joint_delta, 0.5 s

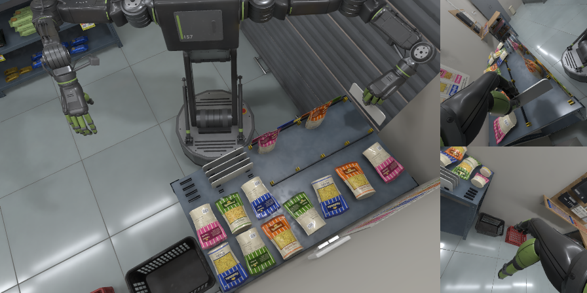R joints 78 93 -62 121 88 -68 19, 401 -379 245, -1 1 -100, 98 19 -1, 96, tips 15 -12 123, 21 106 124, 4 106 125, -13 107 122, -28 104 102. L joints 83 94 -84 61 132 -90 -98, 329 609 172, 10 -2 -99, -44 89 -6, 0, tips 15 -39 125, 24 -53 126, 7 -54 125, -10 -41 61, -21 -40 55. Torso joints 463. Base. Camera 915 100 1170, -39 -4 -92, 1 100 -4

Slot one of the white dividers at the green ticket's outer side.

Rt500500500i500500500m500500500r500500500l500500500 L425495414437593552361500t501494498i499503499m500503499r500500500l500500500 B500500500
